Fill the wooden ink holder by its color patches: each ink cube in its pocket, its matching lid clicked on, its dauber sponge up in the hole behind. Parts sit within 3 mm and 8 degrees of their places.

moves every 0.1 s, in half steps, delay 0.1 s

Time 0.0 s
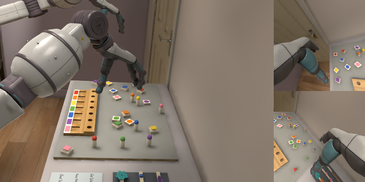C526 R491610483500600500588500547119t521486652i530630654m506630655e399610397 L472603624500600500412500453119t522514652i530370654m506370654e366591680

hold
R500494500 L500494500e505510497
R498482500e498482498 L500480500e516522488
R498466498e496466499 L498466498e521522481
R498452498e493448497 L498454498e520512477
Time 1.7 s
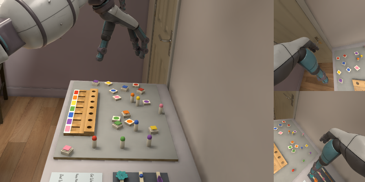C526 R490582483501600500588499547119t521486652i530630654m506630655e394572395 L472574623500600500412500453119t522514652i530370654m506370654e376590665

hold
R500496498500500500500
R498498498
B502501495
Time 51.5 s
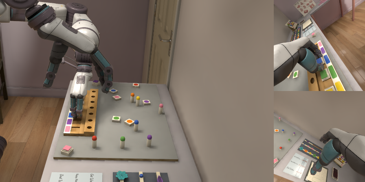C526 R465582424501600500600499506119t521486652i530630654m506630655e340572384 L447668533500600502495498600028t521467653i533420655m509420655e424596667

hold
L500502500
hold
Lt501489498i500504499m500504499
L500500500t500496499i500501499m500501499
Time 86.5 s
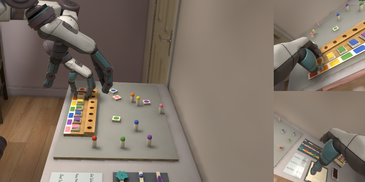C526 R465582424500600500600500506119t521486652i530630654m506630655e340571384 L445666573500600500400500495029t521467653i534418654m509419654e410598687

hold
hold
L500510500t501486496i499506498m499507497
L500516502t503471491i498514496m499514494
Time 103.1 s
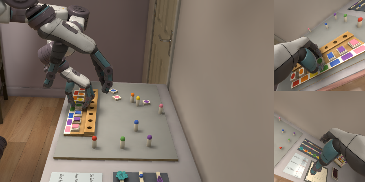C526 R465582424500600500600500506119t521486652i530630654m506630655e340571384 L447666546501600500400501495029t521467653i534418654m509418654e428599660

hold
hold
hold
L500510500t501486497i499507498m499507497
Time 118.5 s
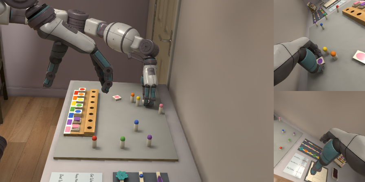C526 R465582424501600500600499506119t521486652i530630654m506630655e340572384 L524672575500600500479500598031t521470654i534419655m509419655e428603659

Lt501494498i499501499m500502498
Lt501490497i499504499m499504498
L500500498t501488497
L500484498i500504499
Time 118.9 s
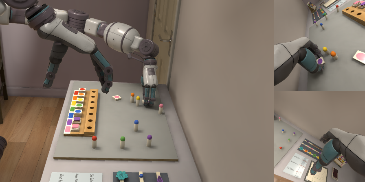C526 R465582424501600500600499506119t521486652i530630654m506630655e340572384 L524672575500600501479499598030t521469654i533419654m509420654e428603659

L500464500i500505499m500505499
L498438498500498500500e502464510
L492426493500496500500e496458517
L473438479500486500500e488460531
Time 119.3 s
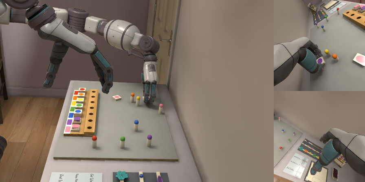C526 R465582424500600500600500506119t521486652i530630654m506630655e340572384 L524665575500600501479499598029t521468653i534419655m509419655e428599660

L454462465500476500500e481460543
L441484455500468500500
L434492451498464500500
L430500448498462500500
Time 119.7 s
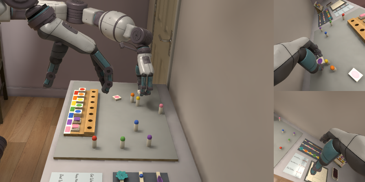C526 R465582424500600500600500506119t521486652i530630654m506630655e340572384 L516656569500600501463499593029t521468653i534419655m509419655e425591667

L430500448498462500500e488454521
L430498448498462500500
L431498447498462500500
L431500447500462500500
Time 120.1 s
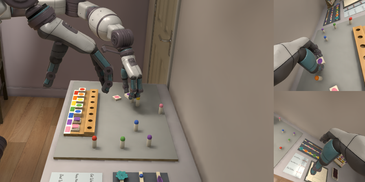C526 R465582424500600500600500506119t521486652i530630654m506630655e340571384 L501656558500600500439500579029t521468653i534419655m509419655e422582672

L430502448500462502500
L431500445500462500500e515492474
L431500447500462500500e518496470
L431498447500462500500e522502460
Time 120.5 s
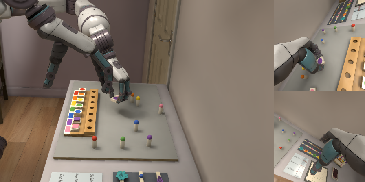C526 R465582424500600500600500506119t521486652i530630654m506630655e340571384 L486656547500600501420499560029t521468653i534419655m509419655e424579669

L430502448500462500500e526508451
L431504447500462500500e530508438
L431510447500462502500e532512430
L431516447500462502500e532516422
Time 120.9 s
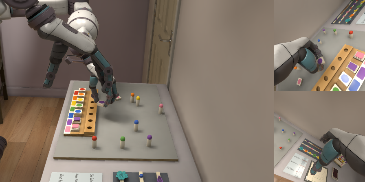C526 R465582424500600500600500506119t521486652i530630654m506630655e340571384 L471656536500600500406500535029t521468653i534419655m509419655e429580659

L430526448502462502500e533524413
L434526449502464500500e529528408
L437526452502466500500e526530411
L451524463502474502500e518526431
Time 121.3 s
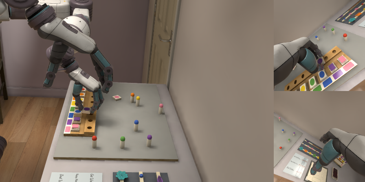C526 R465582424500600500600500506119t521486652i530630654m506630655e340571384 L457660525500600500400500508029t521468653i534419655m509419655e436585642

L469516478502484502500e510516451
L486508491500492502500e505504474
L495504497e502500489
Le500502498
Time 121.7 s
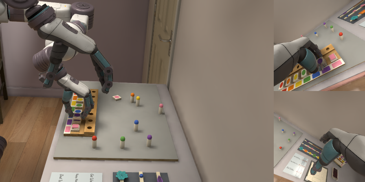C526 R465582424500600500600500506119t521486652i530630654m506630655e340571384 L449663520500600500400500495029t521468653i534419655m509419655e438589631

hold
hold
L505504505490502508500
L508506509481502516500
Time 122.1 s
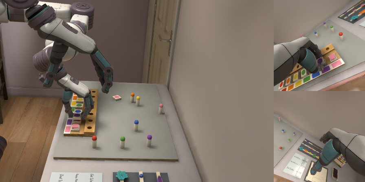C526 R465582424500600500600500506119t521486652i530630654m506630655e340572384 L449663520499600500400499495029t521468653i534419655m509419655e438589631

L506508509483502514500
L503508503
L497506497
L494504493502500498500
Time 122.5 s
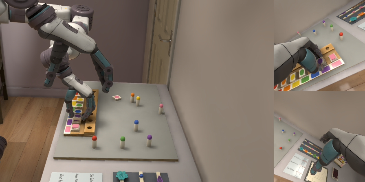C526 R465582425501600500600499506119t521486652i530630654m506630655e340572384 L450665521491599490401491496029t521468653i534419655m509419655e436593640

L492504491512500489500
L494506493521500481500e515478446
L497506495516500486500e511482457
L500508500
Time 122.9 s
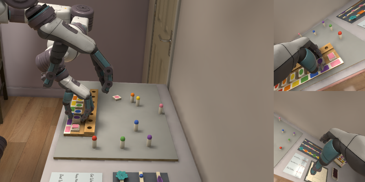C526 R465582424500600500600500506119t521486652i530630654m506630655e340571384 L449666520498600497400498496029t521468653i534419655m509419655e438592633

hold
hold
hold
Lt499490498
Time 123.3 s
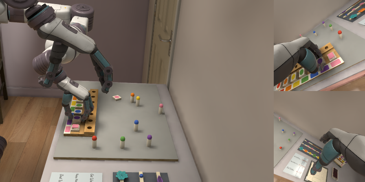C526 R465582424501600500600499506119t521486652i530630654m506630655e340572384 L449666520500600500400500496029t521468653i534419655m509420655e438591631

L500506500t500486497i499507498m500508497
L500510500t502471491i498515495m499515494
L500516502500500500500t505455482i497523492m498522490
L500522502t506452479i497524491m498523489
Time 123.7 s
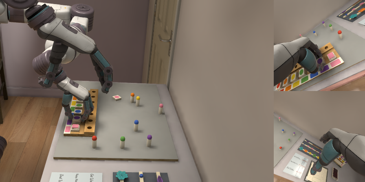C526 R465582424501600500600499506119t521486652i530630654m506630655e340572384 L449667519500600500400500496027t521468653i534420654m509420654e438591631

L500528502t506452479
L500526502t507451479
L500526502i496523492
hold
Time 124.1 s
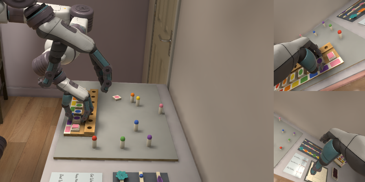C526 R464582424501600500600499506119t521486652i530630654m506630655e340572384 L449667519501600500400501496026t521467653i534421654m508421653e438592631

hold
L500514502t505462486i498518494m499517493e500500500
L500502502t501487497i500506498m500506498e500492502
L500502502t500501500i501500500m501500500
Li500499500m501500500
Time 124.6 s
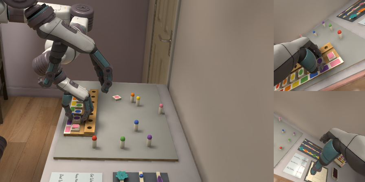C526 R465582424501600500600499506119t521486652i530630654m506630655e340572384 L449667519500600500400500496027t521467653i533420654m508420654e438591631

Lm500499500
Lt500499500i499499500
L500502500t500502500i500497500m499497500
L502498502t500505500i500493500m499493500
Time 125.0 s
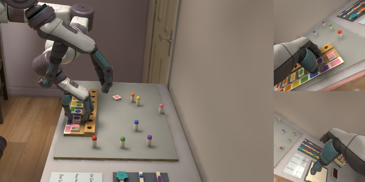C526 R465582424501600500600499506119t521486652i530630654m506630655e340571384 L449667520500600500400500496031t521470653i533418654m509419654e438591631

L503480505500498500500m500493500
L507460513500496500500t501502500i500497500m501496500
L522458536500490500500t501499500e495472532
L538470563500482500500e489478553
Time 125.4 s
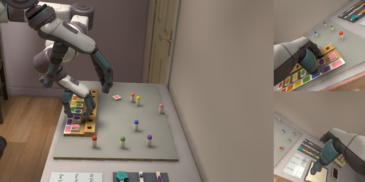C526 R465582424500600500600500506119t521486652i530630654m506630655e340572384 L450663521500600500400500495042t521474653i533412654m508412654e438589633

L551492585500476500500e483490565
L557508594500474500500e480502568
L559514596500474500500e478504568
L559514596502474500500e477506564
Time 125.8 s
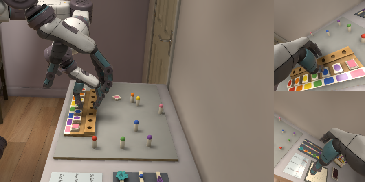C526 R465582424501600500600499506119t521486652i530630654m506630655e340572384 L460660537500600500402500479041t521473653i533412654m509412654e435586645

L559514596502474500500e476506558
L557514596502474500500e475504556
L558516598500472500500e474506552
L557516596500472500500e476504548
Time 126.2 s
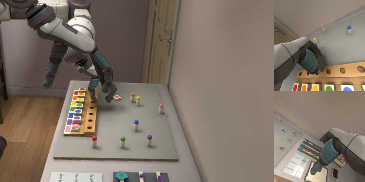C526 R465582424501600500600499506119t521486652i530630654m506630655e340572384 L472663557500600500408500461041t521473653i533412654m509412654e429588659

L557514594502474500500e477504544
L553512587502476500500e479504537
L540510565500482500500e485504526
L525506542500488500500
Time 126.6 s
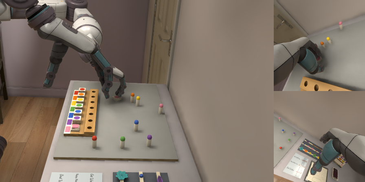C526 R465582424501600500600499506119t521486652i530630654m506630655e340572384 L484666577499600500417500444041t521473653i533412654m509412654e424589668

L512502518
L503500505
L500500498
hold
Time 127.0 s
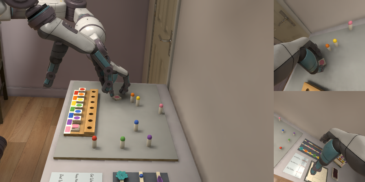C526 R465582424501600500600499506119t521486652i530630654m506630655e340572384 L488667583499600500420499439041t521473653i533412654m509412654e423589671

hold
hold
L500514500
L500526500
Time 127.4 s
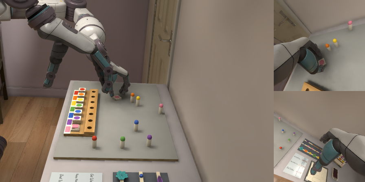C526 R465582424501600500600499506119t521486652i530630654m506630655e340572384 L488667582499600500420500439041t521473653i533412654m509412654e423589671

L498528500
L500520500
hold
hold
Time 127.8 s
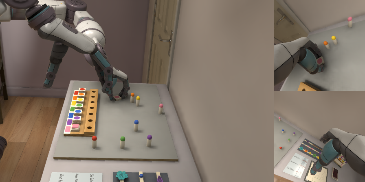C526 R465582424501600500600499506119t521486652i530630654m506630655e340572384 L488672582499600500420500439041t521473653i533412654m509412654e423592670

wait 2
Lt500497500i500502500m500503500
Lt500493500i500506500m500506500
Lt500490500i500509500m500509500
Lt500492500m500506500
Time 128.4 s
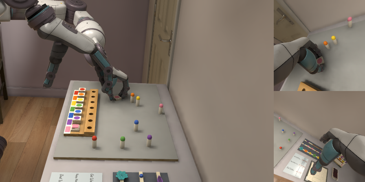C526 R465582424501600500600499506119t521486652i530630654m506630655e340572384 L487672582499600500420499440037t521472653i533414654m509415654e423592670

Lt501495499i500500499m500501500
Lt501491498i500500499m500501499
Lt501489497i500502499m500502498
hold
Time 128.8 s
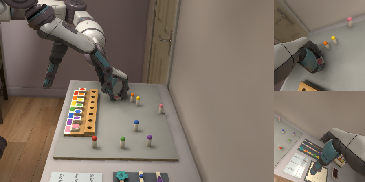C526 R465582424501600500600499506119t521486652i530630654m506630655e340572384 L487672582499600500420499440030t521468654i533418654m509418654e423592670

L497500495500500498500t501490498i499505500m500505499
L490494480500504498500i499505499e506492491
L481486457500510500500e512488481
L470478435502514500500e520486467
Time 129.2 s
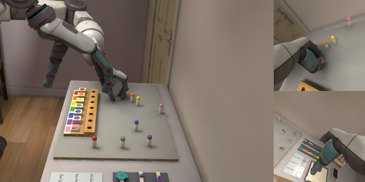C526 R465582424500600500600500506119t521486652i530630654m506630655e340572384 L486672581500600500420500440029t521467653i533418655m509418654e423592670

L461474420502518500500e524488458
L459472415500518500500e524486458
L459472415498518500500e523490454
L460472417500518500500e523490452
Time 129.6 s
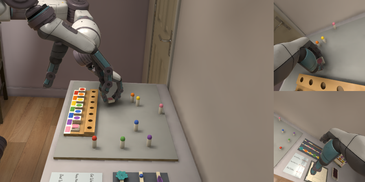C526 R465582424500600500600500506119t521486652i530630654m506630655e340571384 L479667565500600500413500450029t521467653i533418654m509418654e428589662

L460474417500520502500e523490446
L460476417500520502500e523488444
L460480417500518500500e521492446
L460486417498518500500e520494441
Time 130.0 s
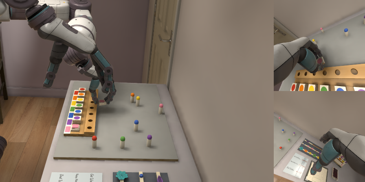C526 R465582424500600500600500506119t521486652i530630654m506630655e340571384 L470661548500600501407500463029t521467653i533418654m509418654e433587650

L460492417498518500500
L460496417500520500500
L460500417500520500500e515504437
L460500417500518500500e514500434
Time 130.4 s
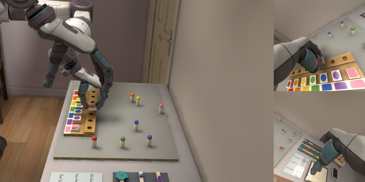C526 R465582424500600500600500506119t521486652i530630654m506630655e340571384 L462659530500600500403500476029t521467653i533418654m509418654e437587637

L460504419498518500500e511504436
L461514420498518500500e509510437
L468520435500514500500e507512445
L478524454500510500500e504518462
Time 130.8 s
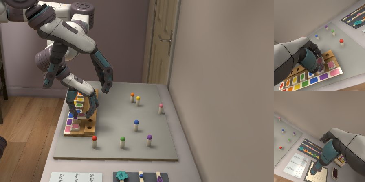C526 R465582424500600500600500506119t521486652i530630654m506630655e340571384 L453660513500600500401500489029t521467653i533418654m509418654e439587623

L488516474498506500500e502512479
hold
hold
hold
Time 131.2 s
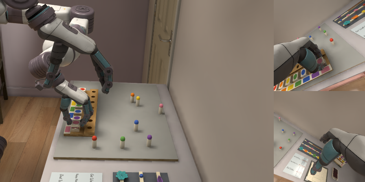C526 R465582424500600500600500506119t521486652i530630654m506630655e340572384 L450664506500600500400500494029t521467653i533418654m509418654e440590617

hold
L502504502493502508500
L505508505487504515500
L506510507488504513500
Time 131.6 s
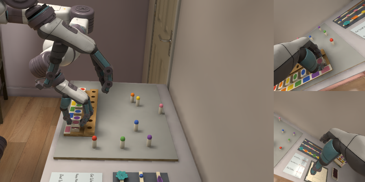C526 R465582424501600500600499506119t521486652i530630654m506630655e340572384 L450664506498600498400498495029t521467653i533418654m509418654e440590619

L503508503
L495506497
L494504493502500498500
L494504491512500489500
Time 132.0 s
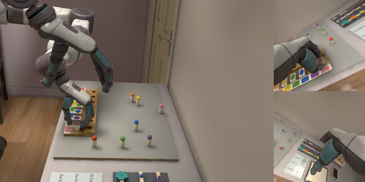C526 R465582424501600500600499506119t521486652i530630654m506630655e340572384 L450665506492599493400492497029t521467653i533418654m509418654e439593623

L494506493521500483500
L495508495516500486500
L498508498
L500506502
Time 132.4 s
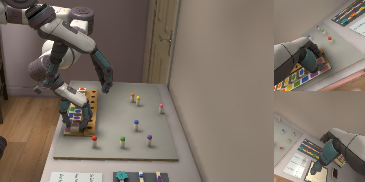C526 R465582424500600500600500506119t521486652i530630654m506630655e340571384 L449666505501600503400501497029t521467653i533418654m509418654e440591615

Le500496498
hold
hold
L500512500t501486497i500506499m499507497
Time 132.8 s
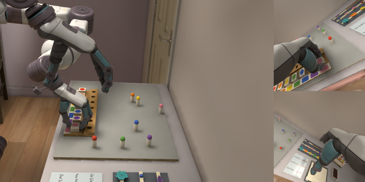C526 R465582424501600500600499506119t521486652i530630654m506630655e340571384 L449666506502600503400502497029t521467653i533418654m509418654e440590615

L500516500t503471491i499513497m499514494
L500522500t505455481i498521493m498521490
L500528500t506452479i497523492m498523490
Lt506452479m499522491
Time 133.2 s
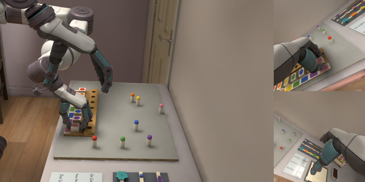C526 R465582424501600500600499506119t521486652i530630654m506630655e340572384 L449667505502600503400502497027t521466653i534419654m509419653e440591615

L500526502
hold
hold
L502514500t505463486i498517495m499517494
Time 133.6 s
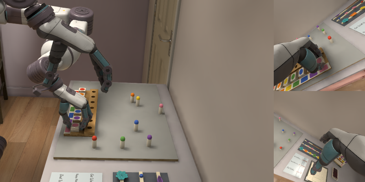C526 R464582424501600500600499506119t521486652i530630654m506630655e340572384 L449668505502600503400502496026t521465653i534419654m510419653e440592615

L502502500t501487497i499506499m499506498
L502502500t500501500i499500500m499500500
L500502500i500499500m500500499
Lm500499500
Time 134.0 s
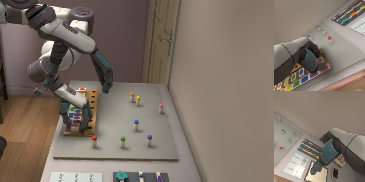C526 R465582424500600500600500506119t521486652i530630654m506630655e340572384 L450667505501600503400502496030t521468653i533418654m509418654e440592615

Lt500499500i500499500
Lt500502500i500497500m500497500
L502498500t500506500i500494500m500494500e501488496
L503478497i500494500m500494500
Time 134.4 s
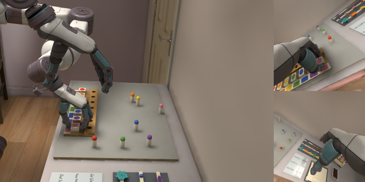C526 R465582424501600500600499506119t521486652i530630654m506630655e340571384 L449667506501600503400501497034t521469653i534415654m509415654e440592615

L508456490t501503500i500497500m500497501
L525452472500498500500t501500500i500501500m500500501
L541462454i500501500
L556478439t500499500e501486447
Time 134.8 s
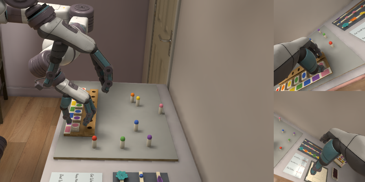C526 R465582424501600500600499506119t521486652i530630654m506630655e340571384 L453659502501600503400501496042t521473653i534412654m509411655e440587613

L562492434e499516445
L562500434500498498500e495556446
L557504441e492574451
L544504456496498501500e492552465
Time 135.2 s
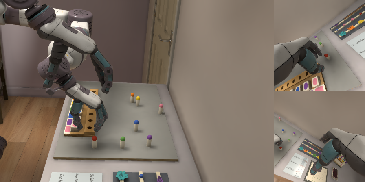C526 R465582424500600500600500506119t521486652i530630654m506630655e340571384 L465657488501600504400501495041t521473653i534412654m509412655e440591601

L529504471492500502500
L516502486
L503502497496500499500
hold
